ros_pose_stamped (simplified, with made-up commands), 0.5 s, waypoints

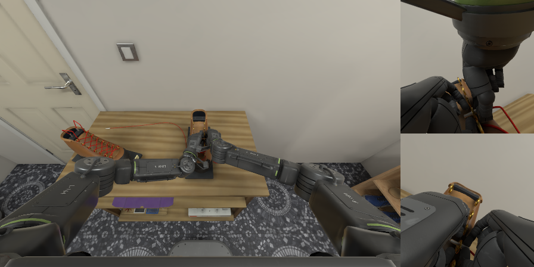R 587 -32 121, 36 26 -90, 93 -11 34, 0, tips 15 31 90, 16 44 92, 5 38 54, -9 36 48, -18 35 44. L 586 -14 125, 66 -38 -65, -70 0 -71, 6, tips 14 -26 90, 15 -53 91, 6 -37 62, -8 -33 55, -18 -33 50. Base. Head 0 50. Camera 131 0 713, 64 0 -77, 0 -100 0
right_pose: {position: {x: 0.5872, y: -0.0317, z: 0.1213}, orientation: {x: 0.710, y: 0.667, z: 0.226, w: 0.030}}
right_gripper: {position: 0.0000}
right_thumb: {thumb_x: 0.0148, thumb_y: 0.0310, thumb_z: 0.0900}
right_index: {index_x: 0.0161, index_y: 0.0444, index_z: 0.0920}
right_middle: {middle_x: 0.0053, middle_y: 0.0377, middle_z: 0.0536}
right_ring: {ring_x: -0.0089, ring_y: 0.0356, ring_z: 0.0482}
right_little: {little_x: -0.0182, little_y: 0.0346, little_z: 0.0439}
left_pose: {position: {x: 0.5861, y: -0.0139, z: 0.1251}, orientation: {x: -0.588, y: 0.694, z: -0.392, w: 0.141}}
left_gripper: {position: 0.0061}
left_thumb: {thumb_x: 0.0144, thumb_y: -0.0259, thumb_z: 0.0902}
left_index: {index_x: 0.0150, index_y: -0.0525, index_z: 0.0914}
left_middle: {middle_x: 0.0057, middle_y: -0.0367, middle_z: 0.0621}
left_ring: {ring_x: -0.0080, ring_y: -0.0334, ring_z: 0.0551}
left_little: {little_x: -0.0176, little_y: -0.0331, little_z: 0.0504}
base: {forward: 0.0000, left: 0.0000, turn_left: 0.000}
head: {pan: 0.001, tilt: 0.874}

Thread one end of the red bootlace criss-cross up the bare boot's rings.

right_pose: {position: {x: 0.5875, y: -0.0325, z: 0.1209}, orientation: {x: 0.710, y: 0.667, z: 0.224, w: 0.026}}
right_thumb: {thumb_x: 0.0156, thumb_y: 0.0349, thumb_z: 0.0885}
right_index: {index_x: 0.0164, index_y: 0.0410, index_z: 0.0897}
right_middle: {middle_x: 0.0053, middle_y: 0.0372, middle_z: 0.0540}
right_ring: {ring_x: -0.0081, ring_y: 0.0344, ring_z: 0.0493}
right_little: {little_x: -0.0179, little_y: 0.0347, little_z: 0.0438}
left_pose: {position: {x: 0.5862, y: -0.0139, z: 0.1251}, orientation: {x: -0.588, y: 0.694, z: -0.391, w: 0.141}}
left_gripper: {position: 0.0002}
left_thumb: {thumb_x: 0.0144, thumb_y: -0.0311, thumb_z: 0.0903}
left_index: {index_x: 0.0162, index_y: -0.0435, index_z: 0.0916}
left_middle: {middle_x: 0.0056, middle_y: -0.0366, middle_z: 0.0613}
left_ring: {ring_x: -0.0081, ring_y: -0.0339, ring_z: 0.0548}
left_little: {little_x: -0.0174, little_y: -0.0331, little_z: 0.0505}
base: {forward: 0.0008, left: 0.0000, turn_left: 0.000}
head: {pan: -0.001, tilt: 0.873}
